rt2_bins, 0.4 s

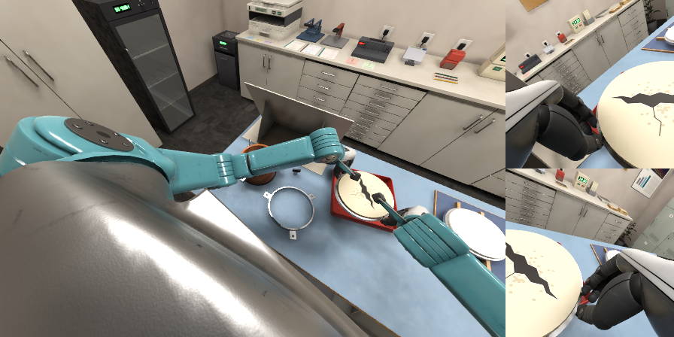R 473 -137 134, 19 17 -97, 85 -52 7, 13, tips 13 34 123, 21 62 125, 4 62 125. L 527 36 134, 5 -24 -97, -100 7 -6, 11, tips 14 -36 123, 20 -61 125, 4 -62 125. Base. Camera 96 48 614, 42 38 -82, 67 -74 0

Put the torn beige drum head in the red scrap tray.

0 128 128 128 128 128 128 218 128 128 128 128 128 128 128 128 128 128 128 128 128 128 128 219 128 128 128 128 128 128 128 128 128 128 128 124
